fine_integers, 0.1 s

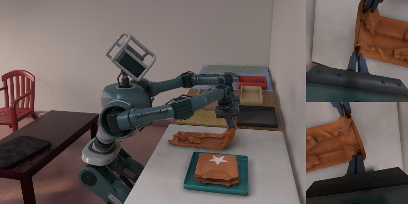R 559 25 122, 23 23 -95, 97 -10 21, 3. L 570 154 120, 20 -22 -96, -98 5 -21, 7. Base. Camera 486 -1608 781, -18 93 -31, 98 18 -3
55926,2497,12163,-22621,-21065,-5116,287,56976,15355,12026,21101,-22721,4648,684,0,0,0

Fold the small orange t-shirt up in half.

54281,2510,13112,-22816,-21134,-5373,0,55264,15471,12939,21263,-22756,4935,742,-5,-10,-2
